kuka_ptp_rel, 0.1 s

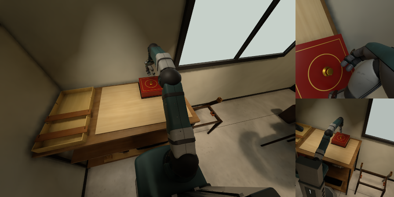R joints 3 50 48 64 -28, 736 -42 209, -27 -27 -92, 88 32 -35, 57, tips 15 11 124, 24 83 125, 6 83 125. Torso joints 581. Base. Camera 17 156 731, 64 -14 -75, -22 -98 0

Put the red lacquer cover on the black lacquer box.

PTP_REL {A1 0.02, A2 -1.44, A3 1.08, A4 0.38, A5 -0.02}
GRIP(57.2)
